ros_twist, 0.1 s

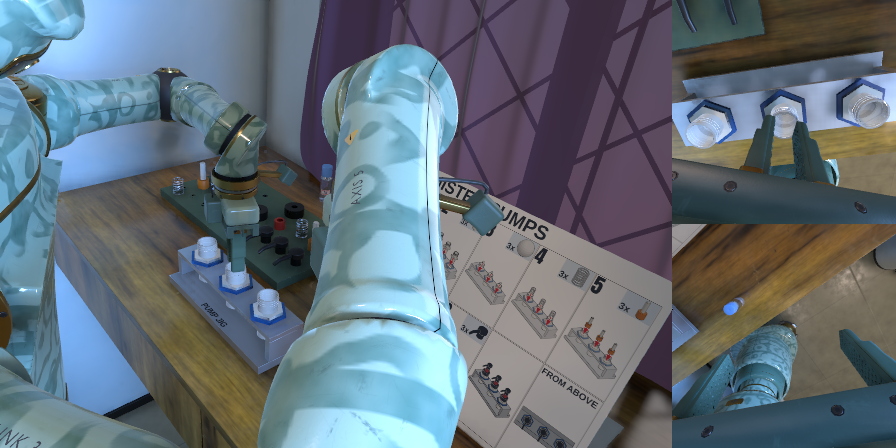R 441 -234 283, 0 0 -100, 0 -100 0, 110. L 409 172 110, -1 0 -100, 1 -100 0, 20. Base. Camera 275 -570 614, 32 80 -50, 94 -33 8

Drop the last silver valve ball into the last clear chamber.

right_twist: {linear: {x: 0.000, y: 0.000, z: 0.000}, angular: {x: 0.00, y: 0.00, z: 0.00}}
right_gripper: {position: 0.110}
left_twist: {linear: {x: -0.005, y: 0.001, z: 0.064}, angular: {x: 0.00, y: 0.00, z: 0.00}}
left_gripper: {position: 0.020}
cmd_vel: {linear: {x: 0.000, y: 0.000}, angular: {z: 0.00}}
